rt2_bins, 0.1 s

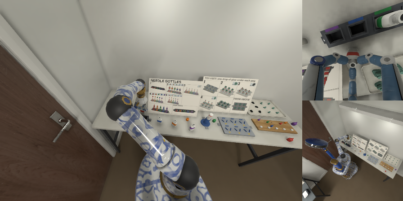R 553 101 844, -2 0 -100, 90 43 -1, 24, tips 0 -20 132, 17 10 133, -18 10 133. Base. Camera 18 135 1508, 67 -14 -73, -20 -98 0

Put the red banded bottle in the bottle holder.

0 128 128 128 128 128 128 225 128 129 128 127 127 128 129 127 128 128 128 128
